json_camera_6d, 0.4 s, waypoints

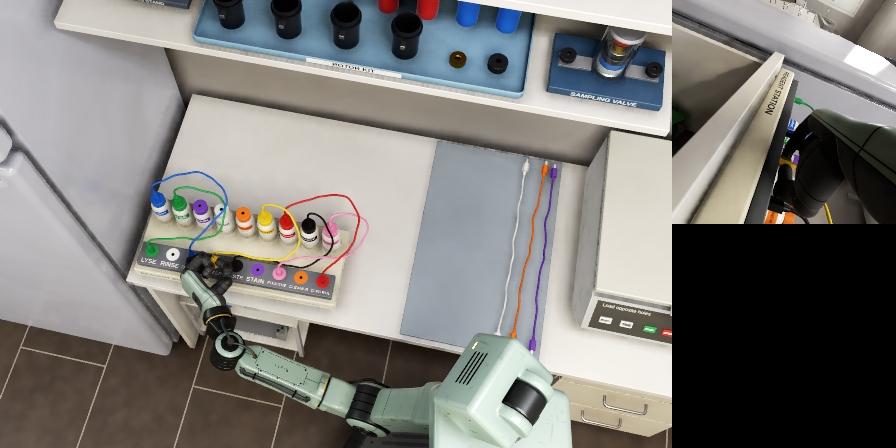R -289 75 1840, 30 -75 59, -94 -35 3, 0, tips 20 42 127, 25 68 131, 8 54 75, -14 52 67. Base. Camera 2530, -2 -41 -91
{"arm": {"position": [-0.289, 0.075, 1.840], "rotation": [-0.183, 0.564, 0.805, -0.936, -0.350, 0.032], "gripper": 0.000, "thumb": [0.020, 0.042, 0.127], "index": [0.025, 0.068, 0.131], "middle": [0.008, 0.054, 0.075], "ring": [-0.014, 0.052, 0.067]}, "base": [0.000, 0.000, 0.000]}

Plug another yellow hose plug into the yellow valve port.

{"arm": {"position": [-0.287, 0.075, 1.846], "rotation": [-0.171, 0.567, 0.806, -0.933, -0.356, 0.052], "gripper": 0.002, "thumb": [0.021, 0.040, 0.127], "index": [0.025, 0.070, 0.130], "middle": [0.008, 0.054, 0.075], "ring": [-0.014, 0.052, 0.067]}, "base": [0.000, 0.000, 0.000]}
